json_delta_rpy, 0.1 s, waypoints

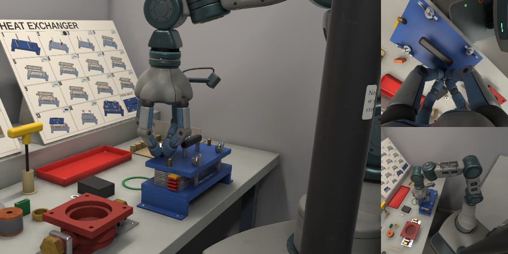R 391 154 106, 0 0 -100, -48 88 0, 11, tips 0 -15 157, 15 0 156, 0 15 156, -16 0 156. Base. Camera -356 491 369, 85 -45 -26, -46 -89 5

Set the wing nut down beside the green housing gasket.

{"arm": {"position": {"x": 0.1, "y": -0.8, "z": 31.5}, "rotation": {"roll": 0.0, "pitch": 0.0, "yaw": 0.7}, "grip": 0.00, "thumb": {"thumb_x": 0.0, "thumb_y": 7.2, "thumb_z": -3.4}, "index": {"index_x": -10.1, "index_y": 0.0, "index_z": -5.2}, "middle": {"middle_x": 0.0, "middle_y": -9.2, "middle_z": -4.9}, "ring": {"ring_x": 10.4, "ring_y": 0.0, "ring_z": -5.3}}, "base": {"forward": -0.2, "left": 0.0, "turn_left": 0.0}}
